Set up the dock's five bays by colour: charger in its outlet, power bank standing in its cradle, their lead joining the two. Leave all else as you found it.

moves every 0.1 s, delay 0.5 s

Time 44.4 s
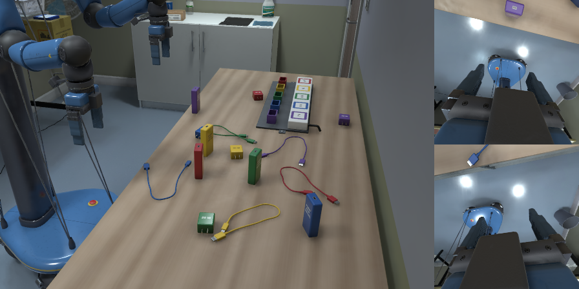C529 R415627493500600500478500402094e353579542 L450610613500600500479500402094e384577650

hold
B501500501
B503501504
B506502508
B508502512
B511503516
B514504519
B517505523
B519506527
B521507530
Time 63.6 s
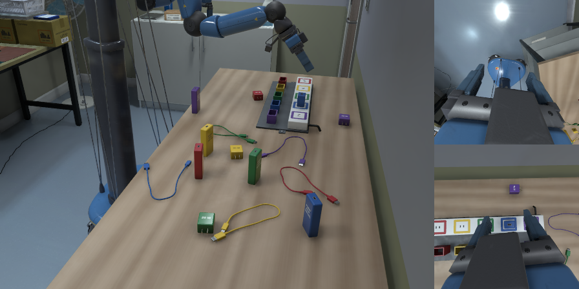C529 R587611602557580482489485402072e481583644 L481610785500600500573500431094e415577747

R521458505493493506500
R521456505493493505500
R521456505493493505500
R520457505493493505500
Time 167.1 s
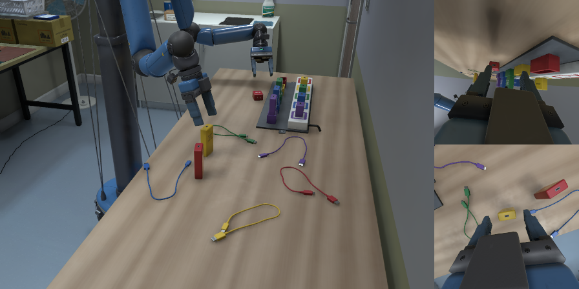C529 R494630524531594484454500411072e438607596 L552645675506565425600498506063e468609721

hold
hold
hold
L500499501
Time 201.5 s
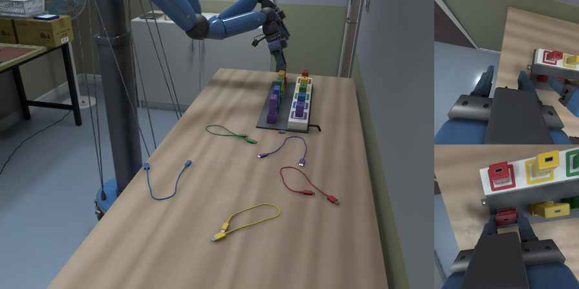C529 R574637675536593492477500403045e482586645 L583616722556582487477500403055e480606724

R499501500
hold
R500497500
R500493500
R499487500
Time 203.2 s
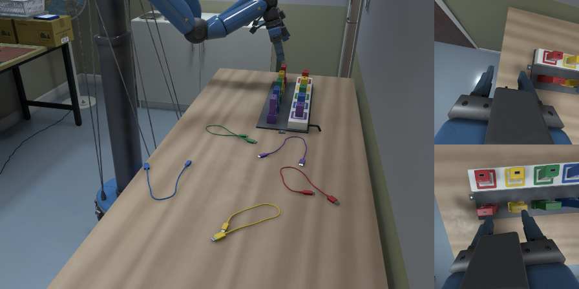C529 R568622659527596489489492401063e480589638 L583616722556582487477500403055e480606724

R498500495
hold
hold
hold
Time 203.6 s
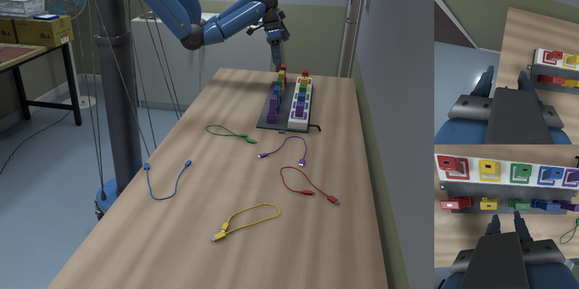C529 R561621640519597485501485401033e478593630 L583616722556582487477500403055e480606724

B500493500
B500481500
B500467500
B500456500
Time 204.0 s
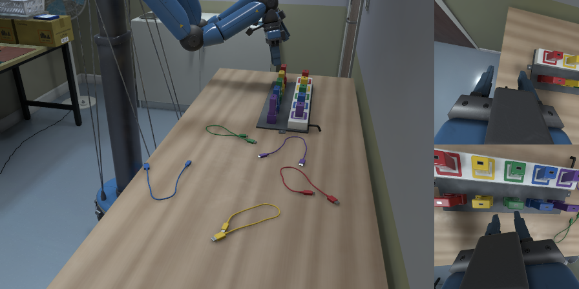C529 R561621638519597484502484401033e478593629 L583616722556582487477500403055e480606724

B500447500
B500443500
B501443500
B501447500
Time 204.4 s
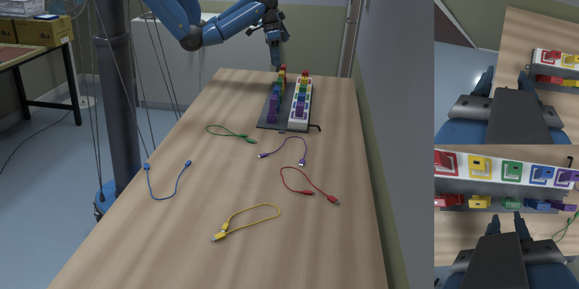C529 R560621632518597483502483402033e476593622 L582616716556582486477499403055e479606717

B500454500
B500464500
B500475500
B500488500
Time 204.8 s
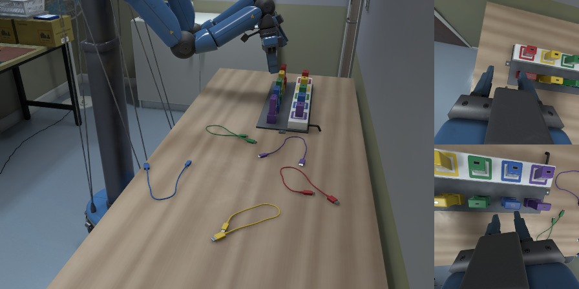C529 R554621609519597484502484401033e472593605 L577615693556582487477500403055e475606699

hold
hold
hold
hold
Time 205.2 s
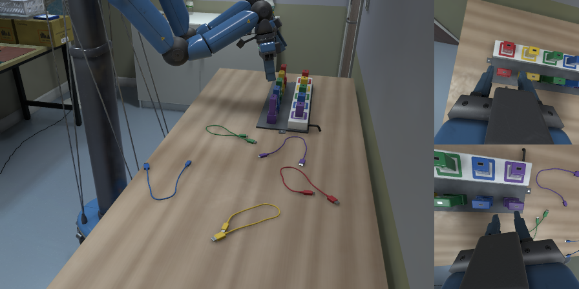C529 R549621589519597485502484401033e466593582 L572615673556582487477500403055e469606676

L499498497
hold
hold
hold
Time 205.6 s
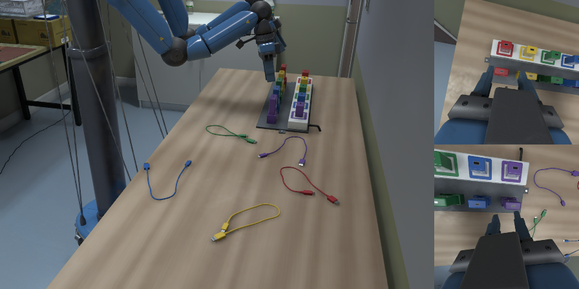C529 R550621590519597484502483401033e466593581 L572616674556582487477500403055e469606676

hold
R499501496500499501500
R498504488500498502500
R497507477501496503500
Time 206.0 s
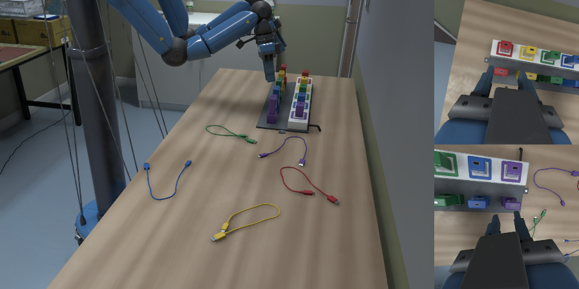C529 R549621589519597484502484401033e466593581 L572615673556582487477500403055e469606676

R495510467501494504500
R494513460501493505500
R494515456501492506500
R493516454501492507500
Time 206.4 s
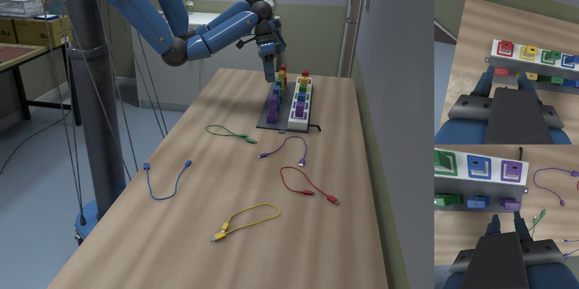C529 R549622587517597484504484401033e466594580 L572616674556582487477500403055e469606676

R493516454501492507500
R493517454501492507500
R493517454501492506500
R493518454501491506500
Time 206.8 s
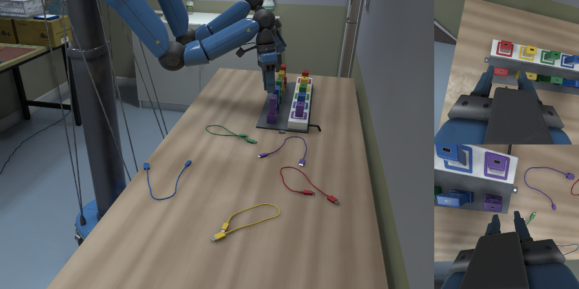C529 R547627573512598487513486402033e465595574 L572615673556582487477500403055e469606676

R492519455501491506500
R492520456501491506500
R493521458501491506500
R493522465501492506500
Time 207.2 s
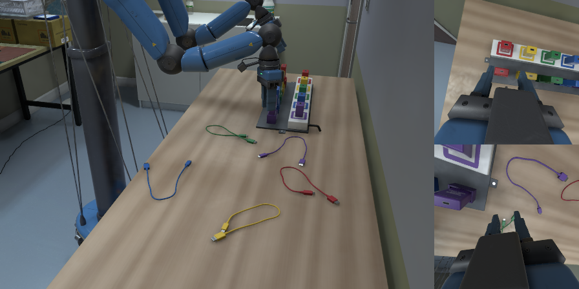C529 R544634552503599490527490404033e465595565 L572616673556582487477500403055e469606676

R494521472501493505500
R496516481500494503500
R498510490500496502500
R499505496
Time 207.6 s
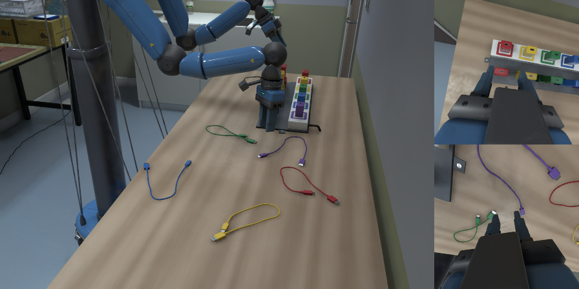C529 R541645530494600493543496410033e467592554 L572615673556582487477500403055e469606676

hold
hold
hold
R500503500
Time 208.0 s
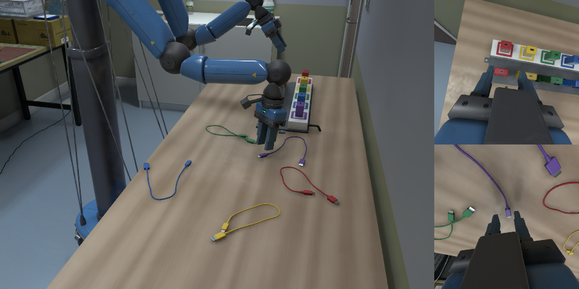C529 R539652521488599493551500414033e470589550 L572616673556582487477500403055e469606676

R501508500
R501511500500501500500
R500512500
R500509500
R500505500
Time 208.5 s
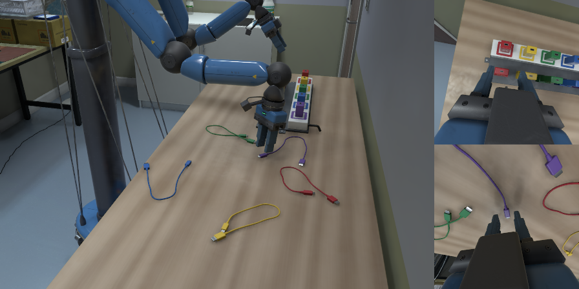C529 R539652520488599493551500414033e470589550 L572616673556582487477500403055e469606676

R500502500
hold
R499500500500500500467
hold
